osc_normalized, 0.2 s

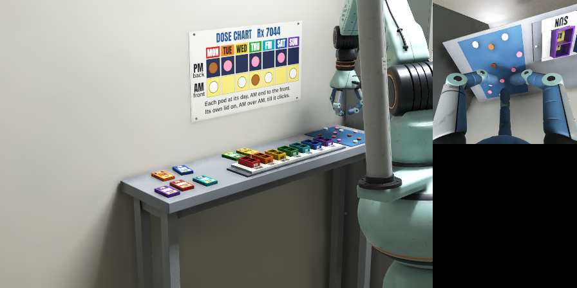R 442 -313 932, 0 -1 -100, 68 73 0, 22, tips 0 -20 132, 16 9 132, -16 10 132. Base. Camera -861 1261 1416, 75 -60 -28, -63 -78 -2

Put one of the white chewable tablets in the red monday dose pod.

[0.068, -0.075, -0.053, -0.001, -0.001, 0.132, 0.68, 0.000, 0.000, 0.000, 0.000, 0.000, 0.000, 0.000, 0.000, 0.000, 0.000, 0.000, 0.000]
